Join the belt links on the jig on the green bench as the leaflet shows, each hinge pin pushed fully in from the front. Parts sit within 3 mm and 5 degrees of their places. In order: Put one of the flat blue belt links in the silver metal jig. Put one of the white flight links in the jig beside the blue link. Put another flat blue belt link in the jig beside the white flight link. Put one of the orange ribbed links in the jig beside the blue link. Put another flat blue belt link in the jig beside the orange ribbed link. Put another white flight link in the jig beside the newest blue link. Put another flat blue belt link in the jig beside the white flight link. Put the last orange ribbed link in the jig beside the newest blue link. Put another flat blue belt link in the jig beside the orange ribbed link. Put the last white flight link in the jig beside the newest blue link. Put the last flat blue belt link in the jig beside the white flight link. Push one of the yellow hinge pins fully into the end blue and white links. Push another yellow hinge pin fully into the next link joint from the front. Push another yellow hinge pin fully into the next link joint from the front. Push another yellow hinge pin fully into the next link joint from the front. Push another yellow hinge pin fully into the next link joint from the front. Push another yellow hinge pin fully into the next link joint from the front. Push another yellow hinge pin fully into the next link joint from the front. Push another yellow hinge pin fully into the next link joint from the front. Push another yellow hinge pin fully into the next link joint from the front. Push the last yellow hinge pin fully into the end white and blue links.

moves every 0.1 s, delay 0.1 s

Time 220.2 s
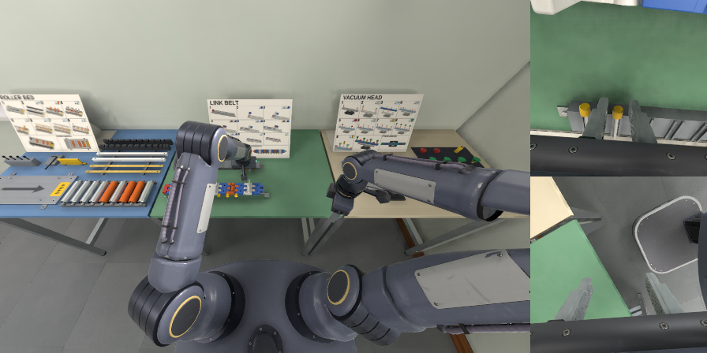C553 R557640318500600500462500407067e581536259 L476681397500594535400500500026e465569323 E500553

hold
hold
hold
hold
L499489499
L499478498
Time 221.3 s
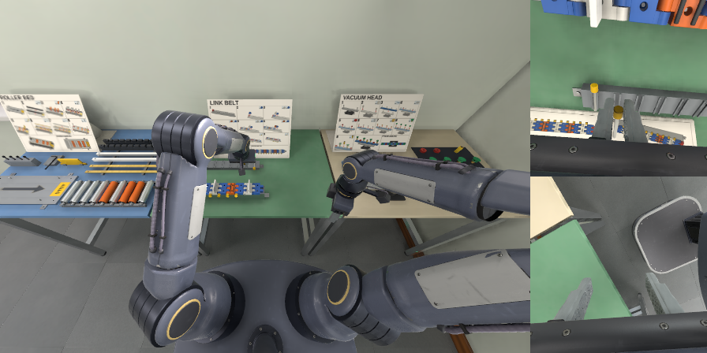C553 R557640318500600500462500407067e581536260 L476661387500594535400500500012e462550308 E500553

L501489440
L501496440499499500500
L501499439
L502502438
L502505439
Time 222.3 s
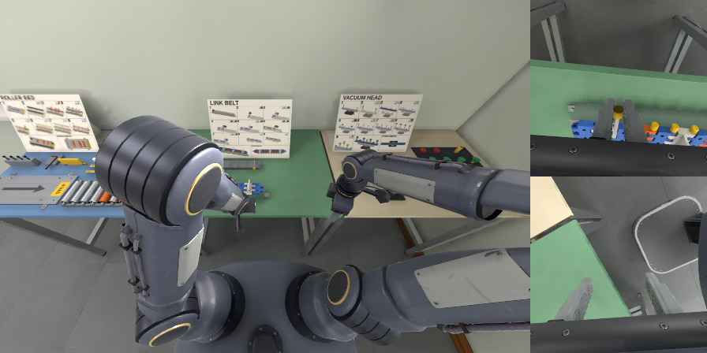C553 R557640319500600500462500407067e581536260 L477667332500594535400500500012e477541285 E500553

L499512513
L500503509
hold
hold
hold
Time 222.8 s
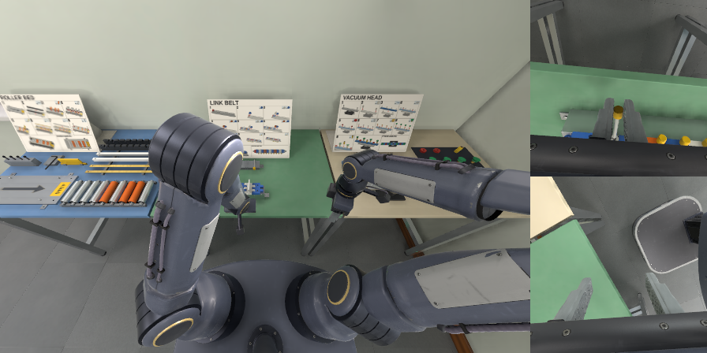C553 R557640319500600500462500407067e581536260 L477672336500594534400500500012e478543290 E500553

L499500499
L499500501501499500500
L499500502
L500499504
L500500505
L499500505
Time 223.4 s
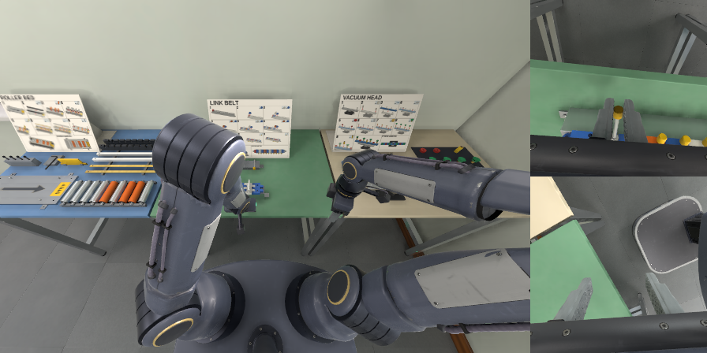C553 R557640319500600500462500407067e581536260 L477672338499594535400500499012e478544291 E500553

L499499504
L499499505
L499499505
L499499504
L500499505
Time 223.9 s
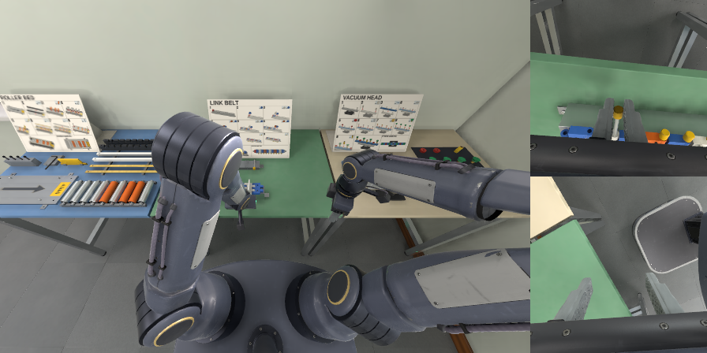C553 R557640319500600500462500407067e581536260 L477672341499594535400500499012e477544292 E500553

L500499506
L499500505
L499500504
L500499505
L500499505
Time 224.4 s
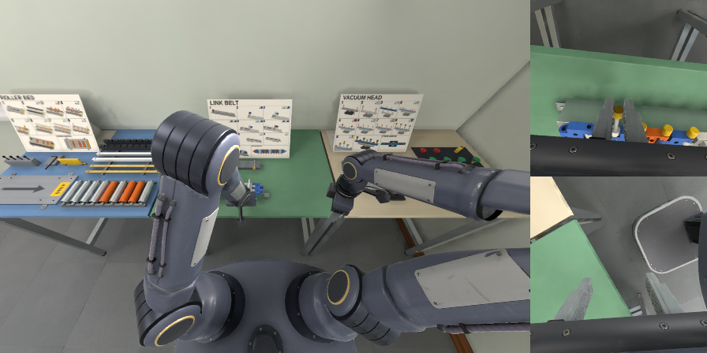C553 R557640319500600500462500407067e581536260 L477672344500594535400500499012e476545294 E500553

L499499505
L499500505
L499499505
L499499505
L499499504
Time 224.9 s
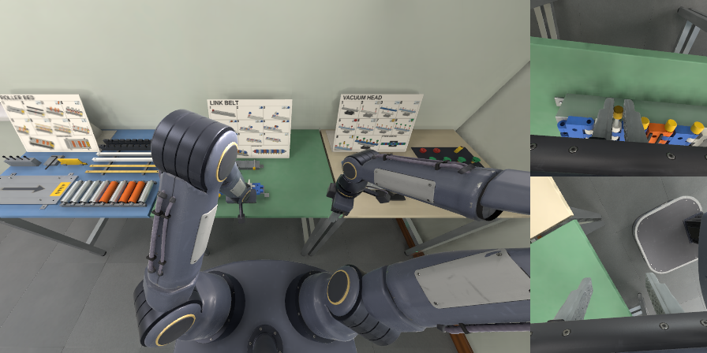C553 R557640319500600500462500407067e581536260 L477672347499594535400500499012e475546296 E500553

L500500504
L500499505
L500499505
L499499505
L499500505
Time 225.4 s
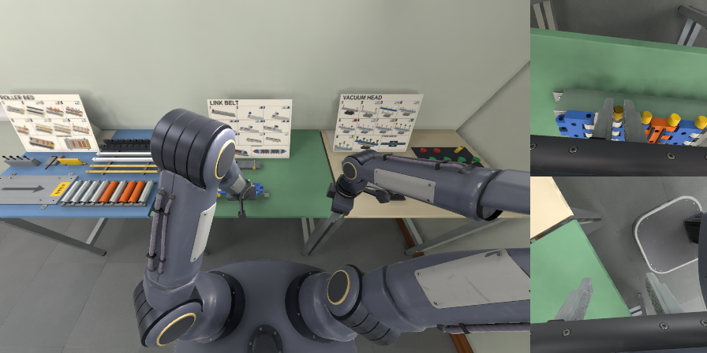C553 R557640319500600500462500407067e581536260 L477672350499594535400500499012e474546298 E500553

L499499505
hold
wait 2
L500499501501500500514
hold
hold
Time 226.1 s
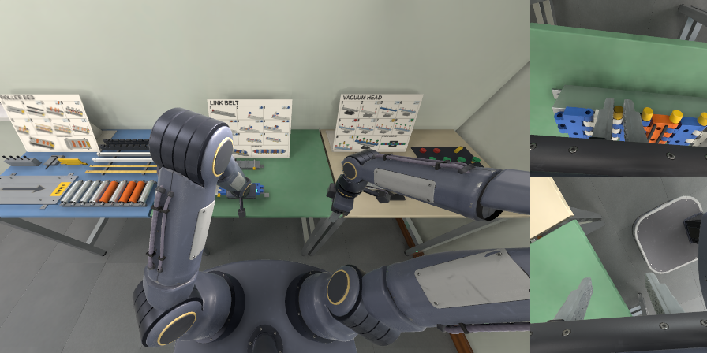C553 R557640319500600500462500407067e581536260 L477672352499594534400500499012e473546299 E500553

hold
hold
hold
L499496497
L499491493
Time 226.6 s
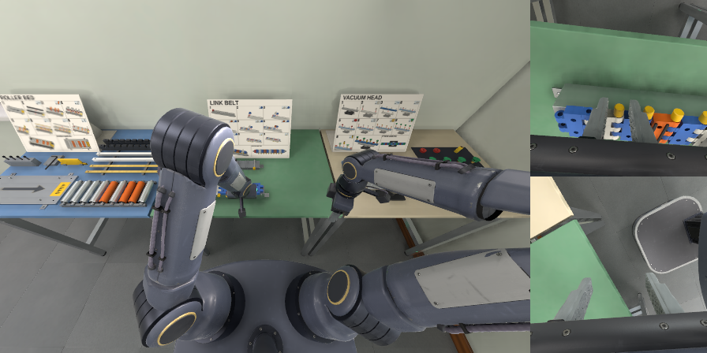C553 R557640319500600500462500407067e581536260 L477672352499594535400500499026e473546298 E500553

L500482489
L501471487
L503464496
L506463516
L508471536499500500500
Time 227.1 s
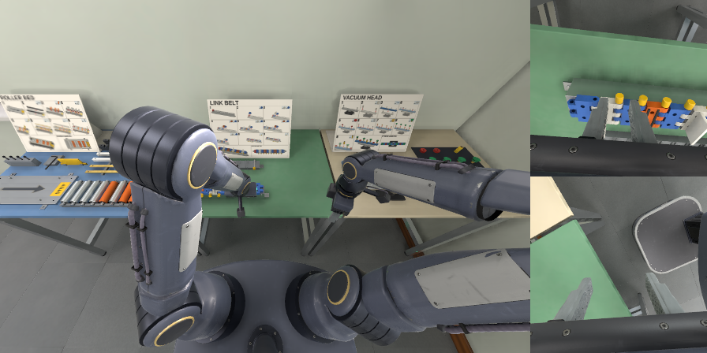C553 R557640319500600500462500407067e581536260 L478659349500594535400500499026e467538287 E500553

L509484549
L508499554500501500500
L507508555
L506515554
L506522551
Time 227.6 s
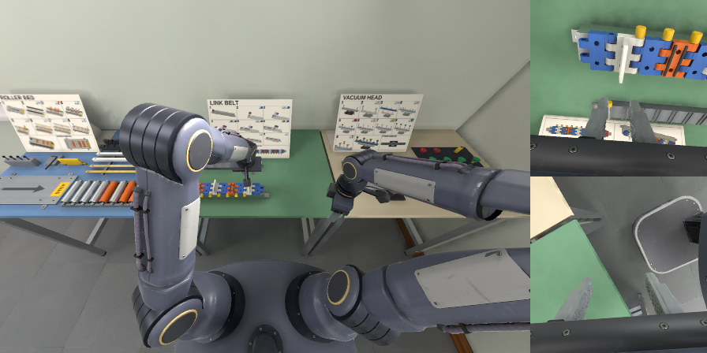C553 R557640319500600500462500407067e581536260 L483655377500594534400500500026e467548304 E500553

L505529545
L504534536500501499500
L503532523
L501526511
L500517503
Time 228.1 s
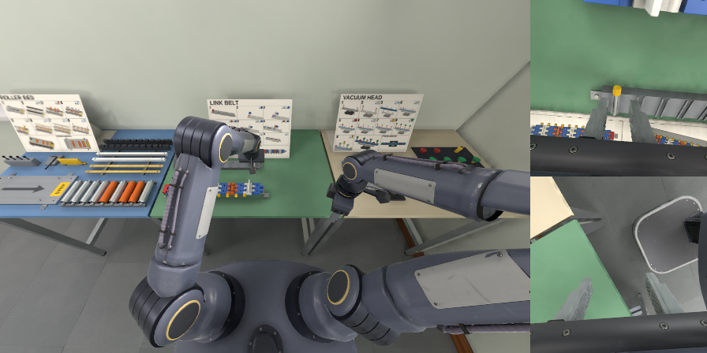C553 R557640318500600500462500407067e581536259 L486671396500594533400500501026e469565320 E500553

L499507500501500500500
hold
L500499499
hold
L500501499
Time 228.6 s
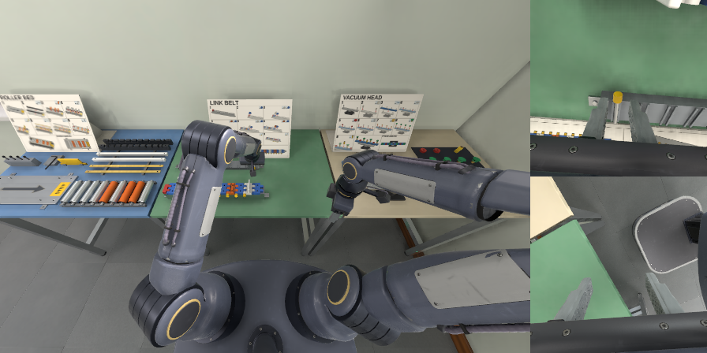C553 R557640318500600500462500407067e581536259 L486674397500594534400500501026e470567320 E500553

L499504499
L499508499
L500512499
L500513499
L499509499
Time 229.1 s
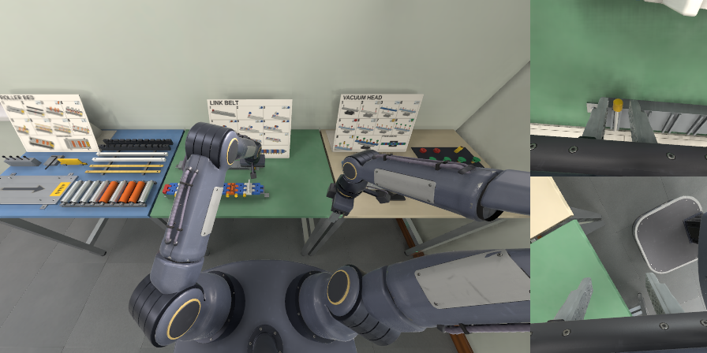C553 R557640318500600500462500407067e581536259 L486679397500594534400500501026e471570322 E500553

L499505499
hold
hold
L499499499500500500474
hold
hold
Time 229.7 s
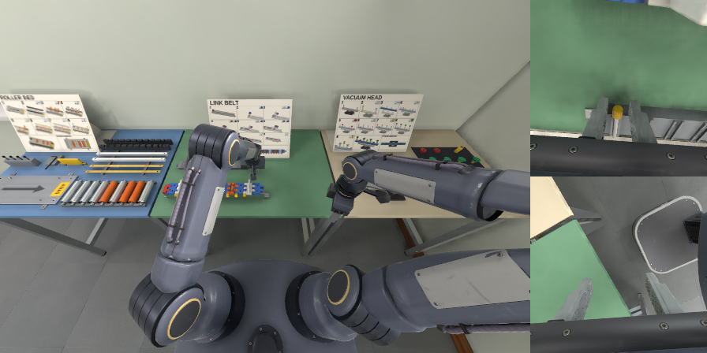C553 R557640318500600500462500407067e581536259 L486681397500594534400500501022e471571323 E500553

hold
hold
hold
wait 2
L499490499
L499478498
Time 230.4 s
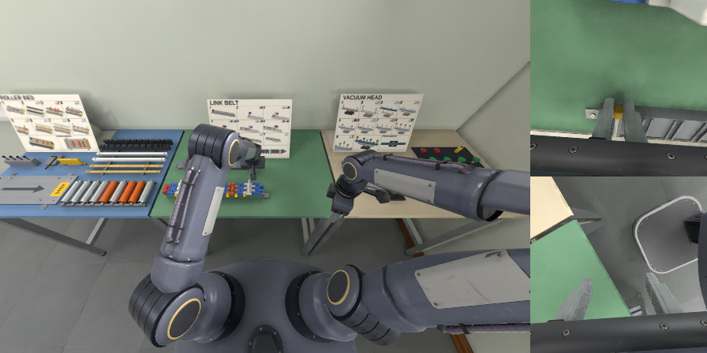C553 R557640318500600500462500407067e581536259 L486680397500594534400500501012e471570322 E500553

L500463491
L500455482
L500457467
L501467454
L501479445
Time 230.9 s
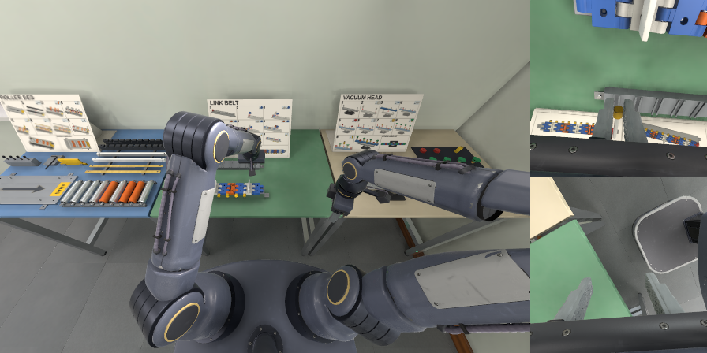C553 R557640318500600500462500407067e581536260 L486660384501594534400500501012e468552308 E500553

L501489440
L500496439500499500500
L500500439
L501502439499499501500
L501505438
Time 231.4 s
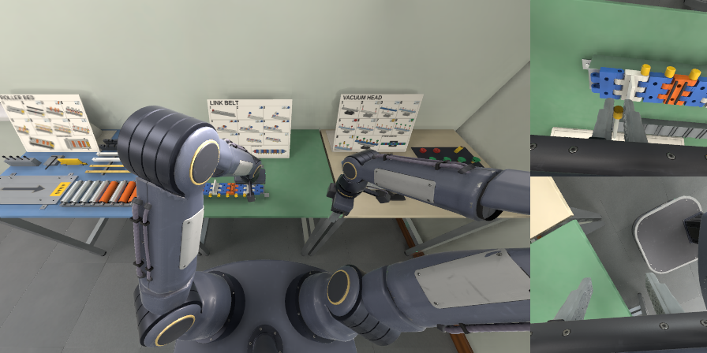C553 R557640319500600500462500407067e581536260 L486657352500594534400500500012e471540287 E500553

L501513442
L500521448
L499528472
L499531496
L499524509
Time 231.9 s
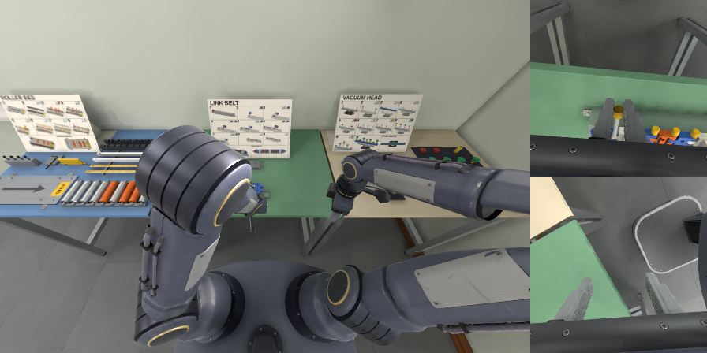C553 R557640319500600500462500407067e581536260 L486669333499594534400499499012e483542282 E500553

L499512513
L499503509
hold
hold
hold
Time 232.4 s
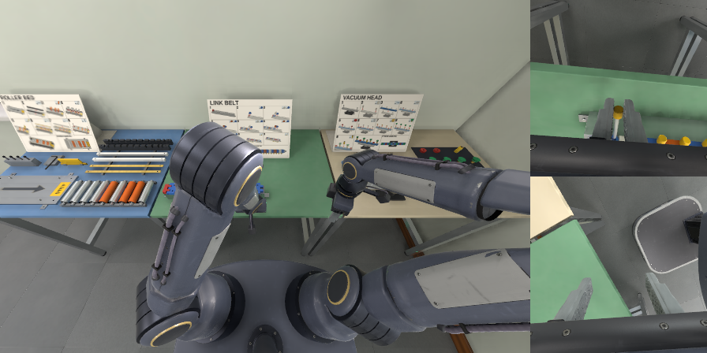C553 R557640319500600500462500407067e581536260 L486673336500594534400500499012e484545287 E500553

hold
L499500501500500499500
L499499502
L500499503
L500499504
L499500505
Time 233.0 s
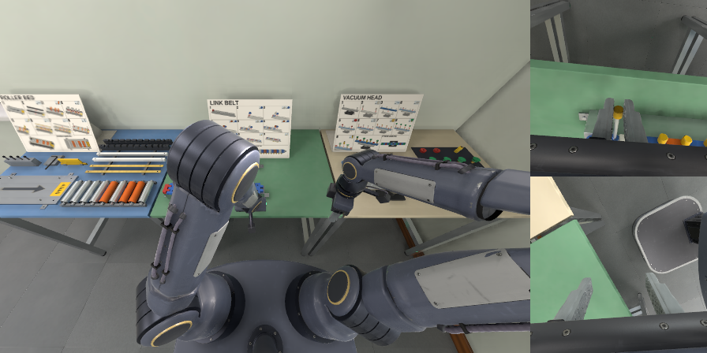C553 R557640319500600500462500407067e581536260 L486673338500594534400500499012e483545289 E500553

L499500505
L500499505
L500499504
L499499504
L499500505
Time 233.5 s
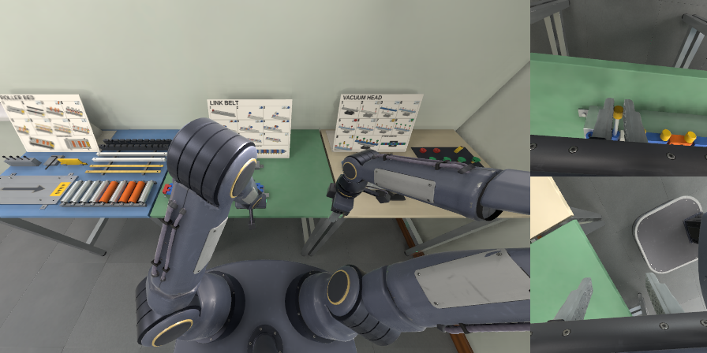C553 R557640319500600500462500407067e581536260 L486673341500594534400500499012e482545290 E500553

L499500505
L499499505
L499499505
L500499505
L500500505
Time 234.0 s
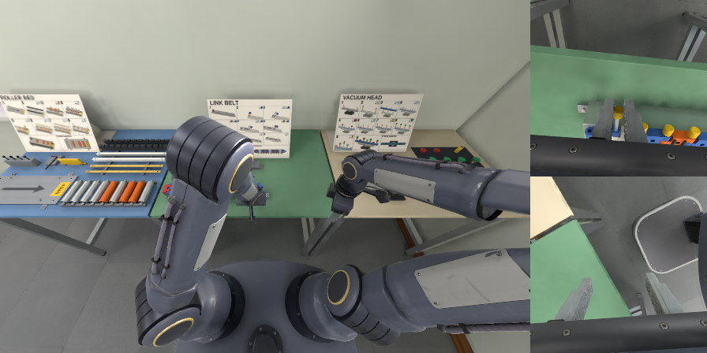C553 R557640319500600500462500407067e581536260 L487673344500594534400500499012e481546292 E500553

L499500505
L499499505
L499499505
L500499505
L499500504
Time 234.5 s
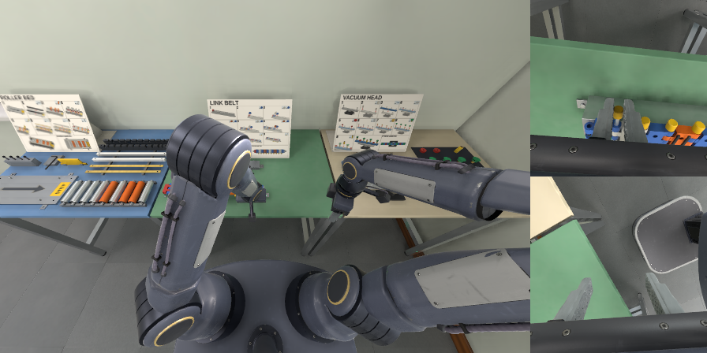C553 R557640319500600500462500407067e581536260 L487673348500594534400501499012e480547294 E500553

L499500504
L500499505
L500499505
L499499505
L499500505
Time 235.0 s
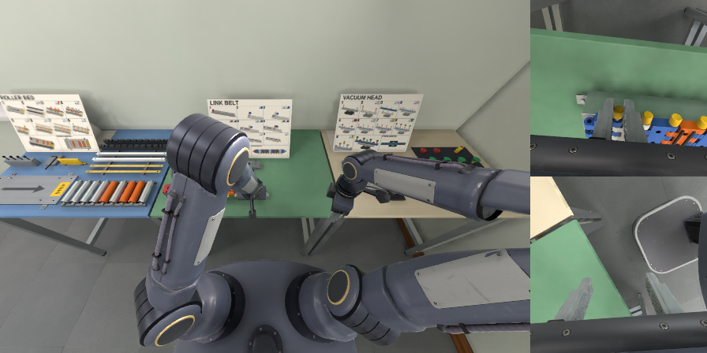C553 R557640319500600500462500407067e581536260 L487673350500594534400500499012e479547296 E500553

L499500504
L499499502
L499499501
hold
hold
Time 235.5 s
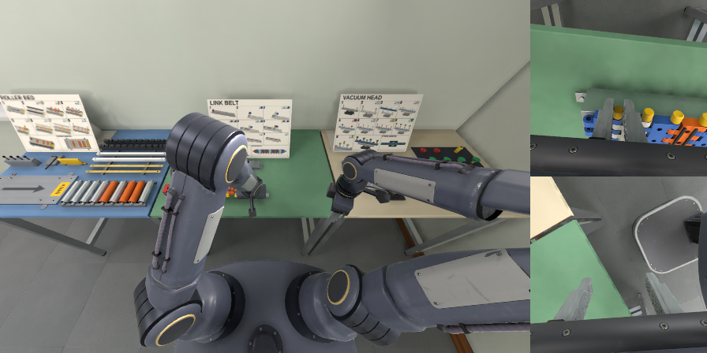C553 R557640319500600500462500407067e581536260 L486673352500594533400500500012e478548297 E500553

hold
hold
L499499499500500500500
hold
hold
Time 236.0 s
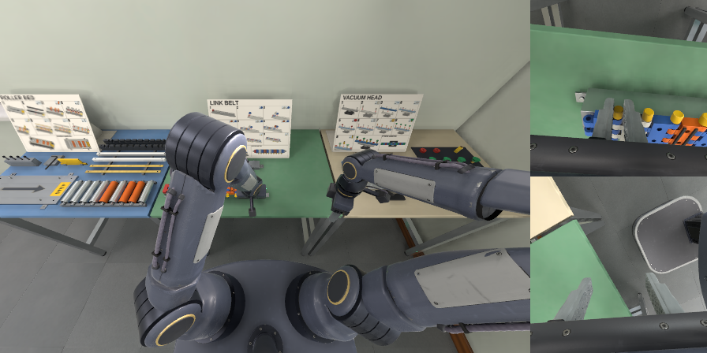C553 R557640319500600500462500407067e581536260 L486673351500594533400500500012e478548297 E500553

hold
L499500499500500500514
hold
hold
hold
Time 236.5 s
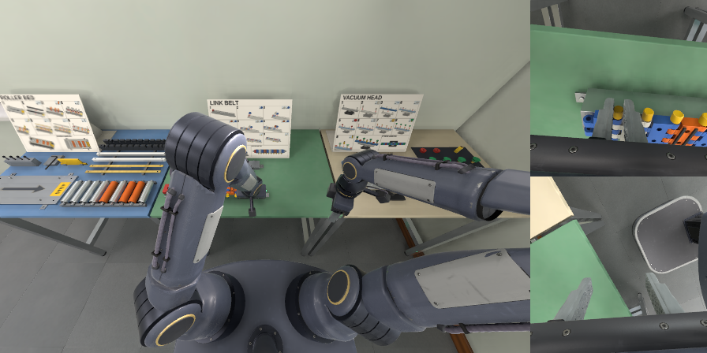C553 R557640319500600500462500407067e581536260 L486673351500594533400500500018e478548297 E500553

hold
L500499499
hold
L500496495501499499500
L499493490
L493487485
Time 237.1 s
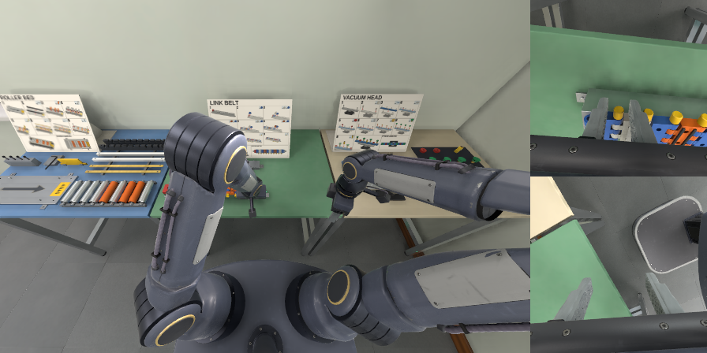C553 R557640319500600500462500407067e581536260 L487671350501594534400501499026e478546295 E500553

L484481482
L475475485
L468472489500500500540
L465471491500500500540
L464471491500500501540
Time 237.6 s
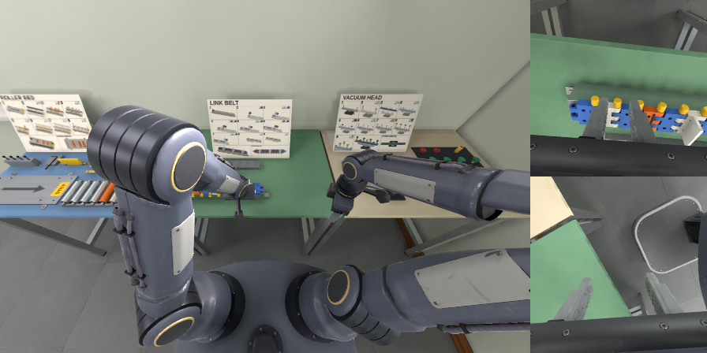C553 R557640319500600500462500407067e581536260 L473658343501594534400501499031e462536284 E500553

L465471491500500501539
L464470491
L465472492
L466473493
L473478494
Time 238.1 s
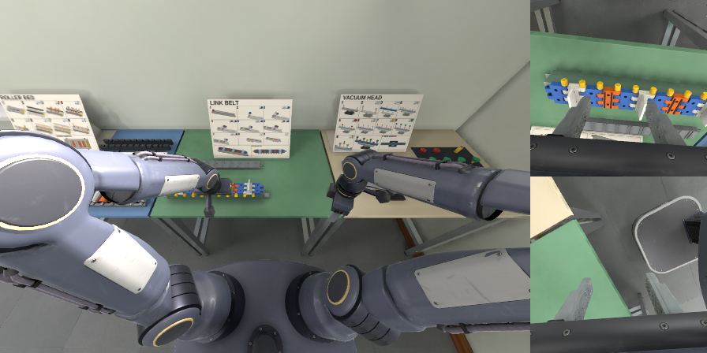C553 R557640319500600500462500407067e581536260 L455643339501594534400501499070e439531268 E500553

L481484495
L490491497
hold
hold
hold
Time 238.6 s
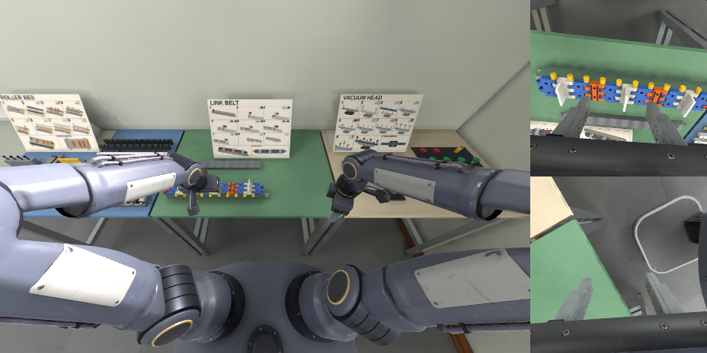C553 R557640319500600500462500407067e581536260 L449639338500594534400501499070e432531262 E500553

hold
hold
hold
hold
hold
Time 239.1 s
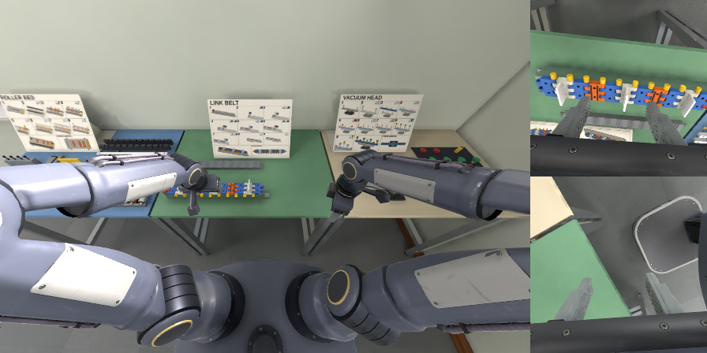C553 R557640319500600500462500407067e581536260 L449639338500594534400500499070e432531262 E500553

hold
hold
hold
hold
hold
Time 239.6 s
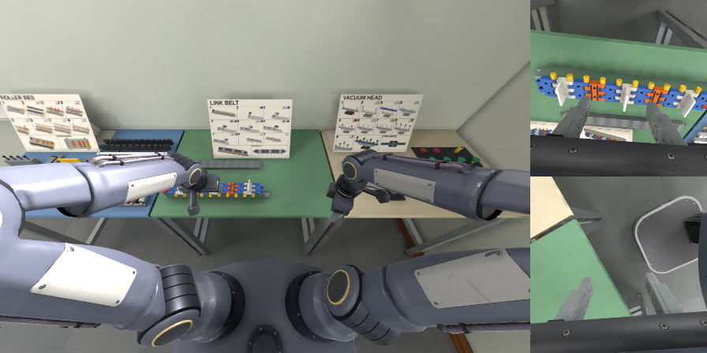C553 R557640319500600500462500407067e581536260 L449639338500594534400500499070e432531262 E500553

done
